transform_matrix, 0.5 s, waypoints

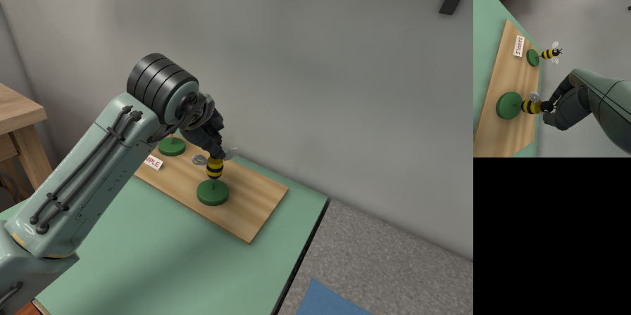R 781 -24 161, 51 -30 -80, 53 85 3, 10, tips 19 33 148, 20 78 150, 7 45 122, -13 48 77. Base. Camera 403 -323 495, 68 43 -60, 60 -79 11
matrix: -0.675 0.528 0.515 0.781 0.438 0.849 -0.296 -0.024 -0.593 0.026 -0.804 0.161; gripper: 0.010; thumb: 0.019 0.033 0.148; index: 0.020 0.078 0.150; middle: 0.007 0.045 0.122; ring: -0.013 0.048 0.077
base: 0.000 0.000 0.000

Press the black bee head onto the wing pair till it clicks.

matrix: -0.675 0.528 0.515 0.781 0.438 0.849 -0.296 -0.024 -0.593 0.025 -0.805 0.149; gripper: 0.008; thumb: 0.019 0.034 0.148; index: 0.020 0.077 0.149; middle: 0.006 0.046 0.127
